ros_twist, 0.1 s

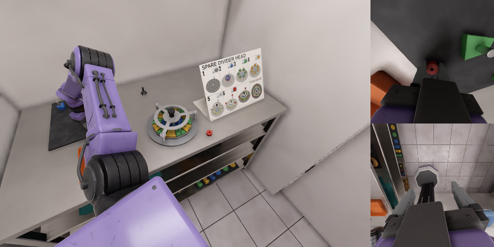R 388 -170 385, 0 0 -100, 0 -100 0, 94. L 42 770 28, 0 0 -100, 81 59 0, 30. Base. Head 52 48. Camera 99 63 628, 41 53 -74, 79 -62 0

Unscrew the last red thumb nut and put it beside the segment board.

right_twist: {linear: {x: 0.000, y: 0.000, z: 0.000}, angular: {x: 0.00, y: 0.00, z: 0.00}}
right_gripper: {position: 0.094}
left_twist: {linear: {x: 0.000, y: 0.000, z: 0.000}, angular: {x: 0.00, y: 0.00, z: 0.00}}
left_gripper: {position: 0.000}
cmd_vel: {linear: {x: 0.000, y: 0.000}, angular: {z: 0.00}}
head: {pan: 0.00, tilt: 0.00}
